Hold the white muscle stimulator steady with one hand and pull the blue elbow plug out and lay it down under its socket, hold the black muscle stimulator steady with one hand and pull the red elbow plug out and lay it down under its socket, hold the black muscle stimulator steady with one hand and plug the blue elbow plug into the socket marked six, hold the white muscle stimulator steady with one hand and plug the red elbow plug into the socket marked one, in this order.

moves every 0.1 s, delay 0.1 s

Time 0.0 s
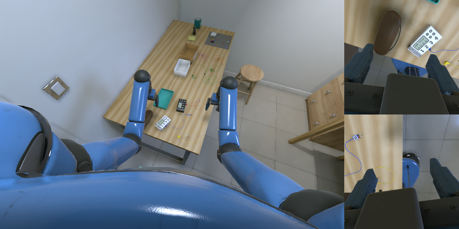C561 R571679357500600500598500481094e564640280 L469679367500600500598500481094e459644292

hold
R497501499500499500500 L502503499499501499500
R492503498500498500500 L504508497499503497460
R483506497500495500500 L509517494497509492460
R473509496500491500500 L514527491493516486460
R462513494500486500500 L517533489491520482460
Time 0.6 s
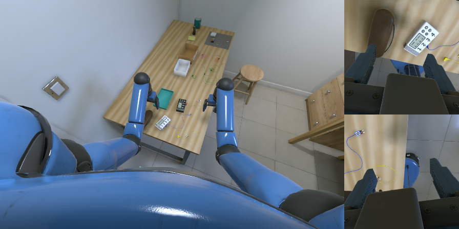C561 R565681356500600500599500487094e562641279 L472684366509600495595490471077e458645291

R453516493500482500460 L518535488491522480460
R448519491500478500460 L517532489492521481466
R446519491500475500460 L514526491494516485500
R446519491500474500500 L510518493496510491500
R446519491500473501460 L506511495497506495500
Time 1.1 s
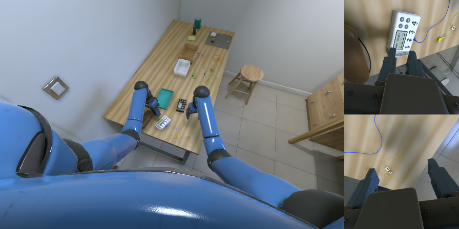C561 R538690352501600500596499527080e554643274 L481702360534590472571456445021e457643296

R447519491500474501463 L503505498
R448518492500476501500
R452516492500479501500
R458514493500483501500
R466512495500488500500
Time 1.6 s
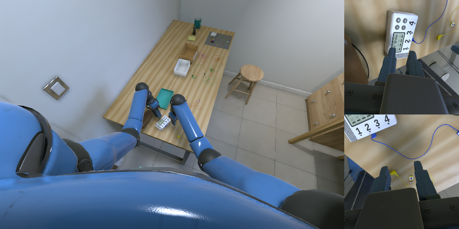C561 R510701347500600500574500567036e544641274 L482704359536588470568453443021e457642298

R473508496501491500500
R482506497501494501500
R489504498500497501500
R494501499
hold
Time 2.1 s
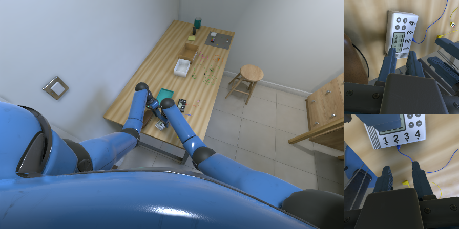C561 R498705345500600500565500576036e538639276 L482704359536588470568453443021e457642298

R500500500
hold
R500500500500500500492
R500502500 L500503499
R499506500 L500507499
R498512500 L501514499
R497518501 L501521499
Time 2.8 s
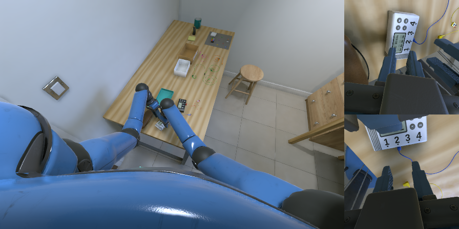C561 R498706345500600500565500576033e537639276 L482705359536588470568453443021e457642298

R497521502 L501523498
R498520502 L501521498
R499518501 L502517499
R499515501 L502512499
R498511501 L501509499
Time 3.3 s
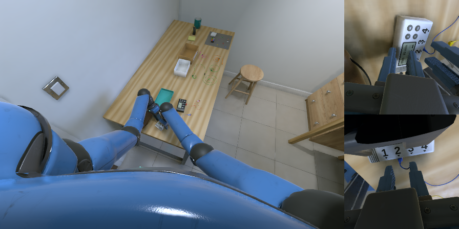C561 R497717346500600500565500576028e535636279 L483717358536588469568453443021e457640300

R498509500 L499509500
R499506501 L498510501
R499504502 L497514502
R500503502 L497516502
hold
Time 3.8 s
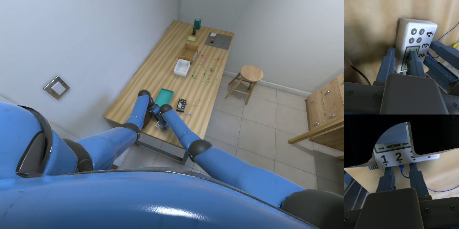C561 R496721348500600500565500576028e533634284 L483720360537588469567452443025e457638305

L497515501501500502500
hold
R499502503 L498515501502500503506
hold
hold
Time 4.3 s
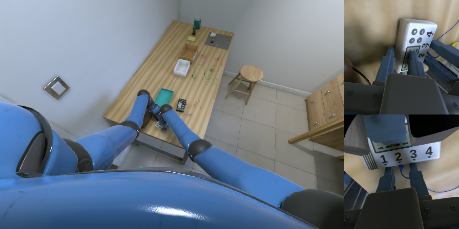C561 R496722348500600500565500576028e533634284 L482720360538586468566450444025e456638307

R499502504
R498502505499500500472 L497515501
hold
R499501504500500500500
hold
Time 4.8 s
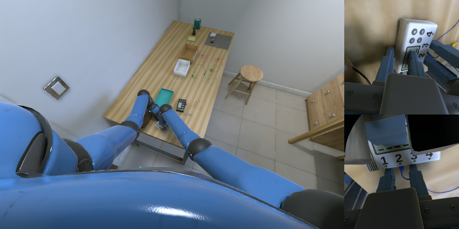C561 R495722348500600500565500576021e532633285 L482720360538587468566450444026e456638307

hold
hold
hold
R500501502
R502501500
R504501499
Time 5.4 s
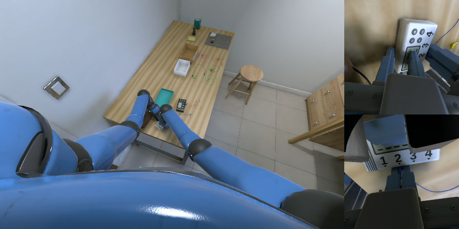C561 R496722348500600501565500576007e533634284 L482720360538587468566450444026e456638306

R506501496
R509501494
R509502493
R507504496
R505505499
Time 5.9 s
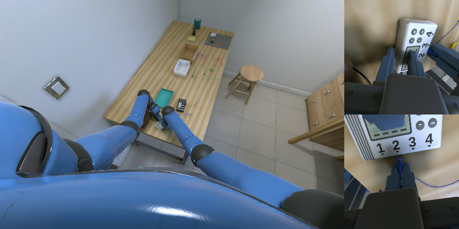C561 R499722345500600501565500576007e535638280 L482720360538587468566450443025e456638307

R502505501
R500505503
hold
hold
hold
hold
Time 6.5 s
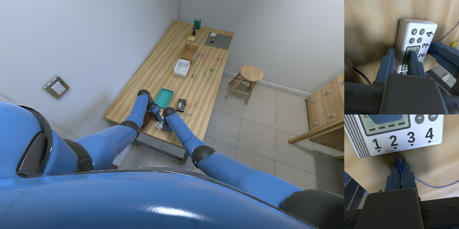C561 R500723344500600500565500576007e537639279 L482720360538587468566450444025e456637307

hold
R498503504
R498503505
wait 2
R499502503
hold
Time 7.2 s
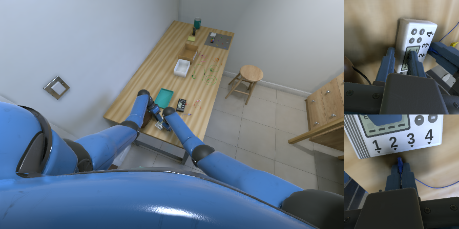C561 R500723345500600500565500576007e536638280 L482720360538587468566450443025e456638307

hold
hold
R499502503499500500512
hold
hold
hold
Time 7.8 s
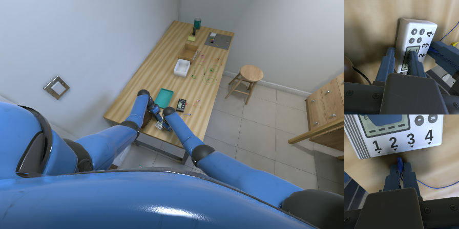C561 R500723344500600500565500576017e536638280 L482720360538587468566450444025e456638307

hold
R500499503 L499510499
R500494503500500500509 L501502498
R499483503 L501496497
R499471501500499500500 L500491498501500501507
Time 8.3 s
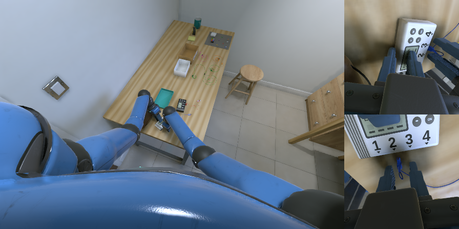C561 R500721344500600500565500576028e537638277 L483719358536588469567453443021e457639302

R504464505500497500500 L499482500500499500500
R512461515501495501500 L499472502500498499500
R520461526501493502500 L506465510500496499500
R525464534501491503500 L517462521499493499500
R528465539501490503500 L525460529498491498500
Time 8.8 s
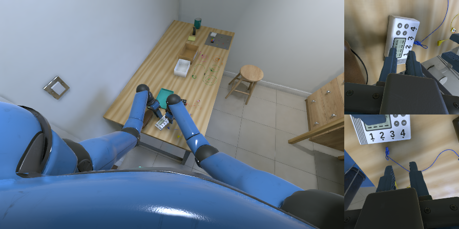C561 R507700353497600502558500582028e541639278 L485705362538588472570453446019e457641299

R528465540501489503500 L528461533498489498500
R528465539501489503500 L530461533499488498500
R528464538502489503500 L530460533499487497500
R527463537502489503500 L529461532499487497500
R527464536502490503500 L528462530499488498500
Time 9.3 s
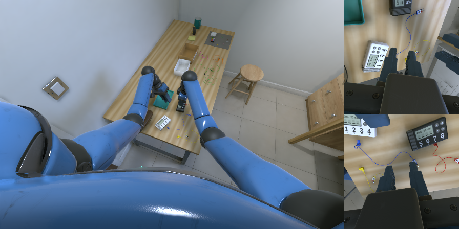C561 R522680374490599503539501592028e546630293 L501683379547586479578449464019e461633311

R525468534502492502500 L525465528499490498500
R522472530501493502500 L522470526500492498500
R518476525501495502500 L518476521500494499500
R514481519501496501500 L514480516500496499500
R510487513 L510486511500497499500
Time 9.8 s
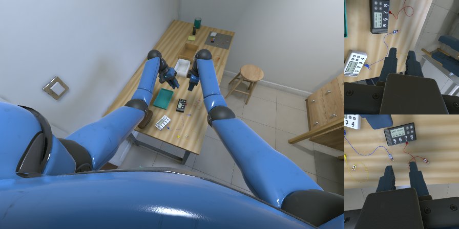C561 R534664391485599503526501597028e551614308 L513666393552584486581446478019e467621322

R506491508501499500500 L506491506
R503495504 L503495503
hold
hold
hold
hold
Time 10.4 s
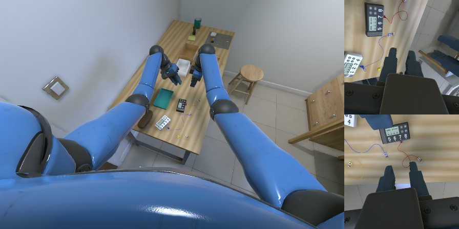C561 R537661394485599504524500597028e553608313 L516662396553584487581446480019e469617326

hold
R500499498
R500498497
hold
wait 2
R500502499 L500502499
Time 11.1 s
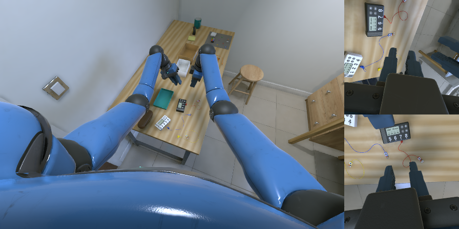C561 R537661394485599504524500597028e553609312 L515662396553584487581446480019e468617326

R500507499e500506500 L500507499e500508499
R500512500e500513501 L500512500e500514500
R500517500e500518501 L500517500e500519500
R500521500e500520500 L500521500e500520500
R500526500e500520500 L500526500e500521499
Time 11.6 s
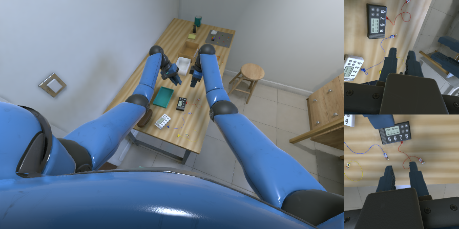C561 R537661394485599504524500597028e553608312 L515663396553584487581446479019e469616326

R500524500e500520500 L500524500e500520500
R500519500e500520500 L500520500e500520500
R500518499e500520500 L500518500e500521500
R500520499e500520500 L500519499e500521499
R500519500e500519500 L500518499e500520499
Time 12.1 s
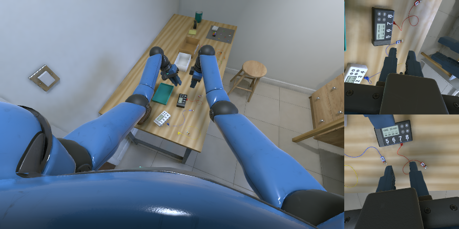C561 R537662394485599504524500597028e553608312 L516664396553584487581446480019e469616326

R500519500e500519500 L500519500e500520500
R500520500e500520500 L500521500e500520500
R500519500e500520500 L500519500e500520500
R500520500e500520500 L500519500e500521500
R500520499e500520500 L500520500e500521500
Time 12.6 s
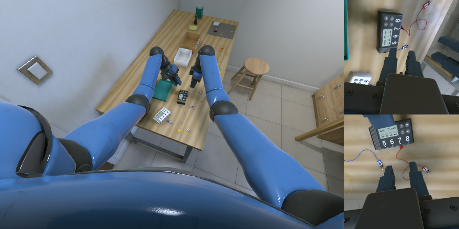C561 R537662394485599504524500597028e553608312 L516664396553584487581446480019e469616325

R500519499e500520500 L500519500e500521500
R500519500e500520500 L500520500e500521500
R500520500e500520500 L500520500e500521499
R500520500e500520500 L500520499e500521499
R500518499e500520500 L500518499e500521499
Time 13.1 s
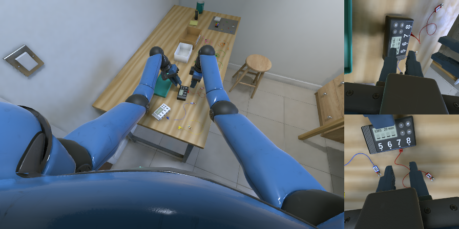C561 R537662394485599504524500597028e553608312 L516664396553584487581446479019e469616326

R500514499e500519501 L500514500e500520500
R500509500e500513501 L500509500e500514500
hold
hold
hold
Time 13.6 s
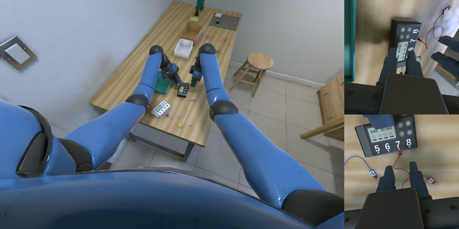C561 R537661394485599504524500597028e553609312 L516662396553584487581446479019e469617325

hold
hold
R499505500 L501505500
R498510500 L502510499
R497515500 L503513498500499500500
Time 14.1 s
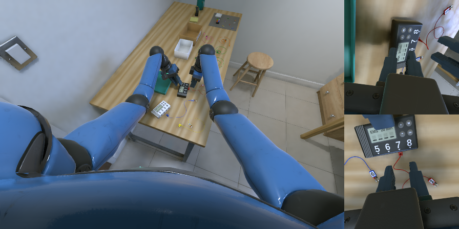C561 R537662394485599504524500597028e553609312 L516664396553584487581446480019e469617326

R497519500 L503516498
R498519500 L503515499
R499516500 L503511499
R498512501 L501509499
R498509501 L498510500
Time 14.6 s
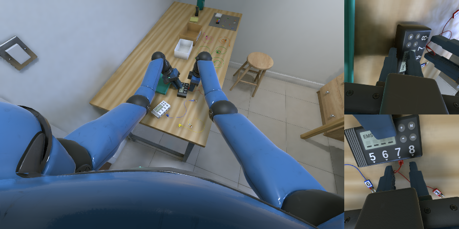C561 R535672394485599504524500597028e552609312 L517671396553584487582446480019e469618325

R499506500 L496511500
R499504501 L495515501
R500503502
L496515500
L496515500500500503507
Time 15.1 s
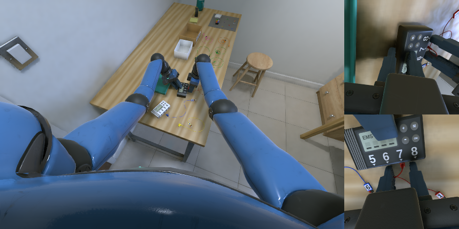C561 R535674395485599504524499597028e552608314 L517672397555583487580444480022e468617328

L496515500500500503500
hold
hold
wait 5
R500503504
hold
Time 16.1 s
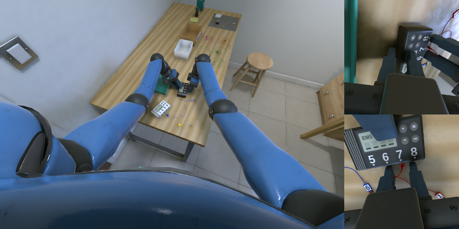C561 R535674395485599504524499597028e552608314 L517672397556582487580443480022e468617327

R500503504
hold
hold
hold
R500502502499500500472
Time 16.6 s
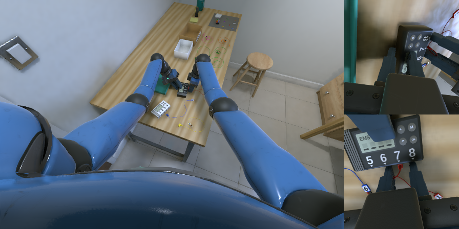C561 R535674396485599504524499597028e552607315 L517672397556582487580443480022e468617327

hold
hold
hold
hold
hold
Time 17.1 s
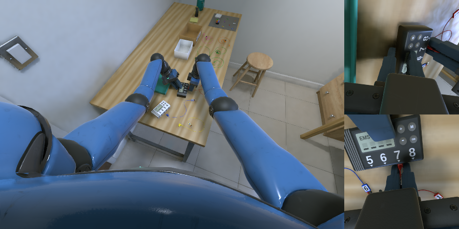C561 R535674395485599504524500597007e552606315 L517672397556582487580443480022e468617327

hold
R502502502
R504502501
R507501500
R509501500
R512502501 L496514500
R511502504
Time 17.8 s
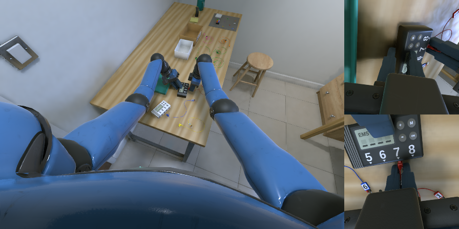C561 R537674395485599504524500597007e553608314 L517672397556582487579443480022e469617327

R509502507
R507503509 L496515500
R505505507
R502505505
R501505504
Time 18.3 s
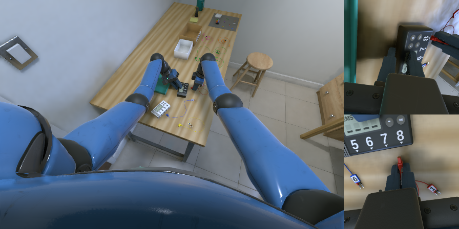C561 R542675397485599504524500597007e555603317 L517672397556582487580443480022e468617327

hold
hold
R499502502
hold
hold
hold
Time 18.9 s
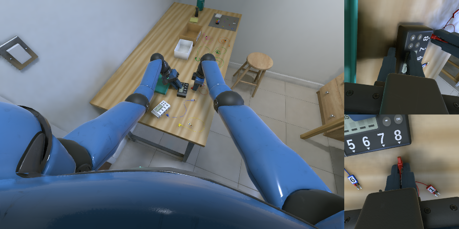C561 R542676398485599504524500597007e555601318 L517672397556582487580443480022e468617327

R500502502500500500512
hold
hold
hold
hold
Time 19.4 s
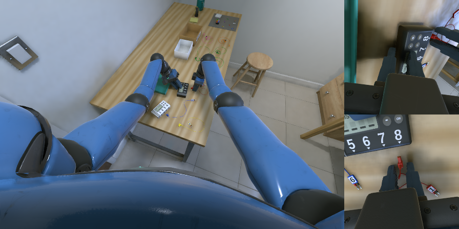C561 R542676397485599504524500597019e555602318 L517672397556582487580443480022e468617327

R499498503
R499491503500500500509
R500482502
R499474501499501500500
R495475495499504500500
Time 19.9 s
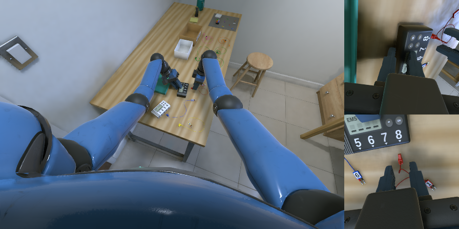C561 R542669398485599505524499597028e555605316 L517672397556582487580443480022e468617327

R488482487499507500500
R479491474499511500500
R472498464499514500500
R468502459499516500500
R468503458499517500500
